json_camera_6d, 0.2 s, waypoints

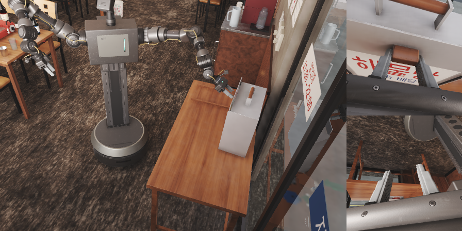R -780 -283 1791, 37 62 70, -25 -66 71, 46. L 386 -139 1813, 76 64 13, -38 59 -71, 44. Base. Camera 1411, 7 -75 -66
{"right": {"position": [-0.780, -0.283, 1.791], "rotation": [-0.898, 0.431, 0.089, -0.245, -0.657, 0.713], "gripper": 0.046}, "left": {"position": [0.386, -0.139, 1.813], "rotation": [0.535, -0.491, -0.688, -0.378, 0.589, -0.714], "gripper": 0.044}, "base": [0.000, 0.000, 0.000]}

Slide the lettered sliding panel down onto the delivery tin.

{"right": {"position": [-0.781, -0.282, 1.790], "rotation": [-0.897, 0.433, 0.089, -0.245, -0.655, 0.715], "gripper": 0.046}, "left": {"position": [0.381, -0.109, 1.840], "rotation": [0.538, -0.489, -0.687, -0.365, 0.599, -0.713], "gripper": 0.034}, "base": [0.000, 0.000, 0.000]}
